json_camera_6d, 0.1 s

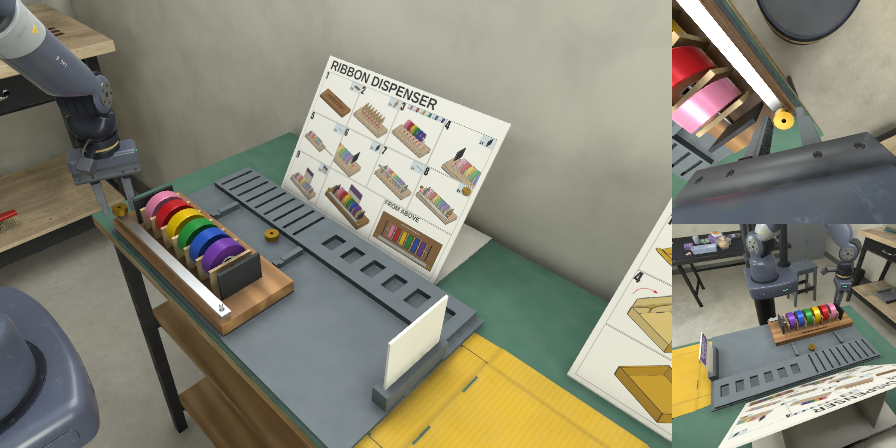R -410 -34 959, -1 79 61, -91 24 -33, 35. Base. Camera 637, 1 -79 -61
{"arm": {"position": [-0.410, -0.034, 0.959], "rotation": [0.412, 0.564, -0.716, -0.911, 0.245, -0.331], "gripper": 0.035}, "base": [0.000, 0.000, 0.000]}

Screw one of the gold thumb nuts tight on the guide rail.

{"arm": {"position": [-0.410, -0.036, 0.958], "rotation": [0.805, 0.372, -0.463, -0.594, 0.489, -0.639], "gripper": 0.035}, "base": [0.000, 0.000, 0.000]}
